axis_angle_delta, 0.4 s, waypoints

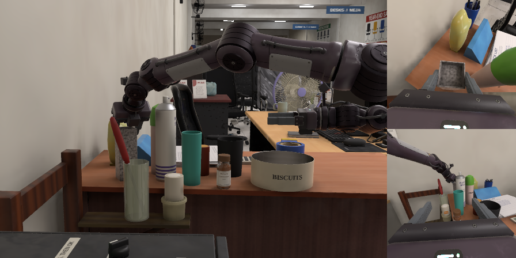R 371 395 222, 17 98 -3, 98 -17 0, 100. L 495 844 160, 61 29 -74, 44 -90 0, 60. Camera -813 598 376, 99 2 -16, 2 -100 1

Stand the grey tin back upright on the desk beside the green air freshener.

right position: 0.1 0.0 0.0; rotation: -0.32 -0.94 -0.07 0.5
left position: 0.0 0.0 0.0; rotation: -0.98 -0.07 0.16 0.2; gripper: 7.8
